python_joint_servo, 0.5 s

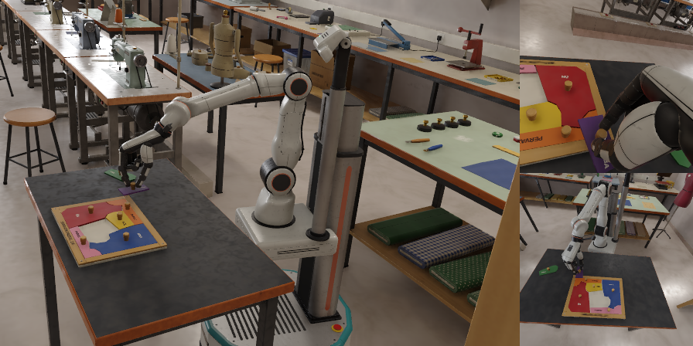R joints 6 -11 122 -2 33 7, 588 -3 887, 12 26 -96, 93 -36 2, 3, tips 21 49 176, 22 84 178, 9 63 98, -14 58 86, -30 57 78. Torso joints 294. Base. Camera 753 1751 1711, -31 -86 -40, -95 30 8
arm.servo_j([0.107, -0.194, 2.128, -0.031, 0.578, 0.130])
arm.gripper.move(0.003)
arm.move_thumb(0.021, 0.049, 0.176)
arm.move_index(0.022, 0.084, 0.178)
arm.move_middle(0.009, 0.063, 0.098)
arm.move_ring(-0.014, 0.058, 0.086)
arm.move_little(-0.030, 0.057, 0.078)
torso.move(0.294)
base.move(0.000, 0.000, 0.000)

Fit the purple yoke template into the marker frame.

arm.servo_j([-0.084, -0.148, 2.083, -0.607, 0.664, 0.925])
arm.gripper.move(0.000)
arm.move_thumb(0.021, 0.052, 0.175)
arm.move_index(0.022, 0.082, 0.177)
arm.move_middle(0.009, 0.062, 0.097)
arm.move_ring(-0.014, 0.059, 0.086)
arm.move_little(-0.029, 0.057, 0.079)
